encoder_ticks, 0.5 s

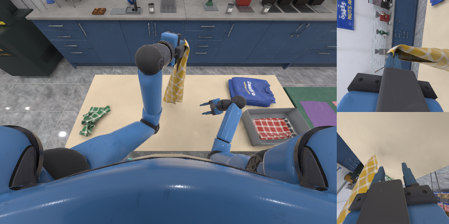R joints 24 5 110 41 -109 57, 478 -239 185, 26 56 -78, -84 -27 -47, 50. L joints -30 36 136 -2 -99 -87, 551 -45 590, 84 -45 -30, -29 9 -95, 3. Torso joints 756. Base. Head 0 62. Camera 97 4 863, 47 0 -88, 0 -100 0
2323,2102,3298,2516,813,2695,50,1705,2461,3591,2026,916,1062,3,756,0,0,2048,2049,2754

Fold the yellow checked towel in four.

2325,2101,3300,2517,811,2694,50,1702,2461,3593,2022,915,1062,4,756,-27,-86,2048,2050,2754
